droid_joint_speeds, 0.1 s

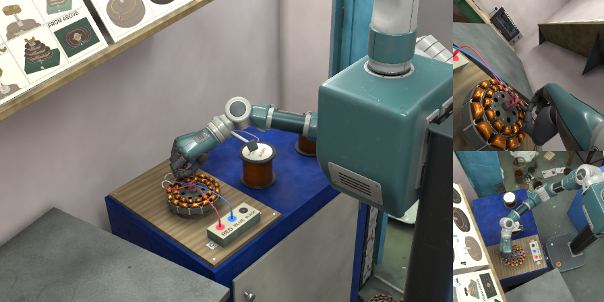R joints 30 21 -36 82 84 -52 -72, 575 44 65, 29 40 -87, 9 89 44, 0, tips 18 39 106, 19 52 107, 7 44 67, -10 41 60, -21 41 55. Torso joints 854. Base. Camera -381 820 969, 59 -58 -56, -73 -68 -5

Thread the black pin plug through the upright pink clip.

[-0.04, 0.04, -0.03, 0.11, -0.06, -0.01, 0.09, 1.00, 0.000, 0.000, 0.000, 0.000, 0.000, 0.000, 0.000, 0.000, 0.000, 0.000, 0.000, 0.000, 0.000, 0.000, 0.000, 0.000, 0.000, 0.000, 0.00]
